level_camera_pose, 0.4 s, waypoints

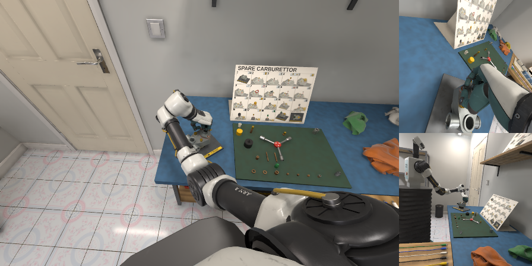R 14 593 529, -1 100 0, 94 1 33, 3, tips 18 33 106, 19 59 108, 6 43 70, -10 40 63, -21 40 56. Base. Head -26 49. Camera 694, 0 76 65, 100 -1 0
R504648382499600500594501533003t500500500i500500500m500500500r500500500l500500500 B500500500 E500500

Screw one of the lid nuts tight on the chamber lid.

R504648383500600501539500592000t500504501i500495500m500500504r500500503l500499503 E501500
